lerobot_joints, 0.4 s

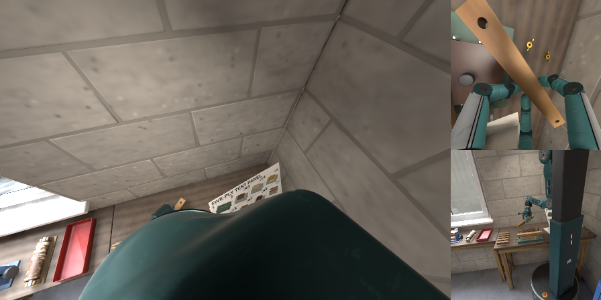R joints -13 -12 112 27 -101 58, 341 92 155, 37 -4 -93, 66 -70 29, 26, tips 0 -16 147, 29 16 153, -13 8 147. Torso joints 835. Base. Camera 83 -47 968, 41 -37 -83, -66 -75 0
{"j1.pos": -13.1, "j2.pos": -11.8, "j3.pos": 111.8, "j4.pos": 26.5, "j5.pos": -101.3, "j6.pos": 58.0, "grip.pos": 18, "thumb_x.pos": 0.0, "thumb_y.pos": -15.8, "thumb_z.pos": 146.6, "index_x.pos": 28.5, "index_y.pos": 16.5, "index_z.pos": 152.7, "middle_x.pos": -13.1, "middle_y.pos": 7.5, "middle_z.pos": 147.1, "t1.pos": 835.3, "forward.pos": 0.0, "left.pos": 0.0, "turn_left.pos": 0.0}

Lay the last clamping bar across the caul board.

{"j1.pos": -20.2, "j2.pos": -16.7, "j3.pos": 110.8, "j4.pos": 34.4, "j5.pos": -83.8, "j6.pos": 91.9, "grip.pos": 7, "thumb_x.pos": 0.0, "thumb_y.pos": -8.8, "thumb_z.pos": 142.7, "index_x.pos": -4.0, "index_y.pos": -2.5, "index_z.pos": 134.7, "middle_x.pos": 2.2, "middle_y.pos": -1.3, "middle_z.pos": 136.8, "t1.pos": 835.3, "forward.pos": 0.0, "left.pos": 0.0, "turn_left.pos": 0.0}
